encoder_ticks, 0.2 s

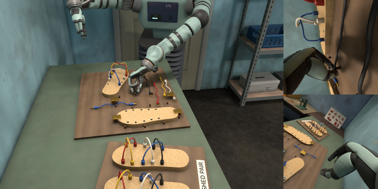R joints 92 66 -50 68 112 -81 38, 687 -281 272, 3 22 -98, 98 20 8, 15, tips 13 20 105, 13 59 105, 6 36 63. L joints 103 22 -106 57 51 -17 15, 720 -53 33, 72 12 -68, -17 99 0, 0, tips 13 -31 104, 13 -49 105, 6 -37 58. Torso joints 172. Base. Camera 1622 146 632, -82 -15 -56, -18 98 0
3097,2797,1481,2824,3325,1127,2481,15,13,20,105,13,59,105,6,36,63,3215,2293,840,2702,2632,1849,2215,0,13,-31,104,13,-49,105,6,-37,58,172,0,0,2048

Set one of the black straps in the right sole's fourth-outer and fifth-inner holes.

3097,2797,1481,2824,3325,1127,2481,16,13,20,105,13,59,105,5,36,62,3216,2294,840,2703,2633,1849,2215,0,14,-45,100,15,-36,100,6,-36,55,172,0,0,2048
